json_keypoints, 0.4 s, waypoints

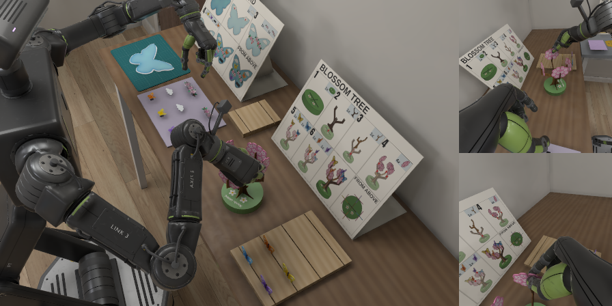R 529 -217 199, 60 30 -74, 40 -92 -4, 0, tips 15 38 124, 17 50 125, 7 44 65, -10 42 58, -21 41 52. L 463 135 254, -37 -29 -88, -65 76 3, 29, tips 15 -17 124, 15 -77 126, 6 -43 74, -10 -40 66, -21 -39 59. Base. Camera 207 -916 1144, 21 62 -76, 94 -33 0
{"right": {"points": [456.4, -252.3, 287.5, 524.6, -207.5, 198.9, 532.6, -225.9, 198.1], "thumb": [15.0, 37.8, 124.0], "index": [16.8, 50.5, 125.3], "middle": [6.5, 44.3, 64.6], "ring": [-9.6, 41.6, 57.8], "little": [-21.1, 40.9, 52.3]}, "left": {"points": [507.7, 169.5, 359.3, 446.9, 153.4, 254.2, 478.7, 116.5, 252.8], "thumb": [15.2, -16.6, 124.3], "index": [15.4, -77.1, 125.6], "middle": [6.3, -43.4, 74.0], "ring": [-10.0, -40.5, 65.8], "little": [-21.5, -38.9, 59.4]}, "base": [0.0, 0.0, 0.000]}

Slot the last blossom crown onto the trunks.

{"right": {"points": [457.1, -252.9, 273.2, 524.7, -207.6, 184.5, 532.9, -226.2, 183.5], "thumb": [15.9, 44.1, 122.2], "index": [17.8, 43.5, 122.5], "middle": [6.5, 44.4, 64.6], "ring": [-9.7, 41.8, 57.6], "little": [-20.2, 40.2, 53.8]}, "left": {"points": [507.4, 169.1, 359.4, 446.8, 152.7, 254.3, 478.9, 115.8, 252.9], "thumb": [15.1, -16.6, 124.4], "index": [15.3, -77.3, 125.5], "middle": [6.3, -43.8, 73.0], "ring": [-10.1, -41.3, 65.1], "little": [-21.0, -39.0, 59.2]}, "base": [0.2, -0.4, 0.000]}
